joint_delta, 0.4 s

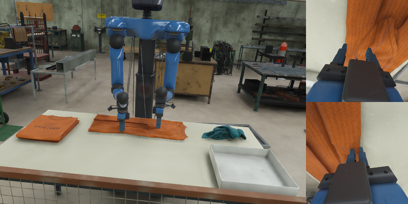R joints -18 11 95 0 -106 -72, 479 -84 32, 0 0 -100, 100 0 0, 14. L joints -9 3 113 -1 -110 -81, 454 156 74, 10 0 -99, -99 0 -10, 60. Torso joints 690. Base. Camera 1822 178 736, -94 -5 -35, -7 100 6

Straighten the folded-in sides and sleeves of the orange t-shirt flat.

R501501470500530498500 L500500499500500500500 B500500500
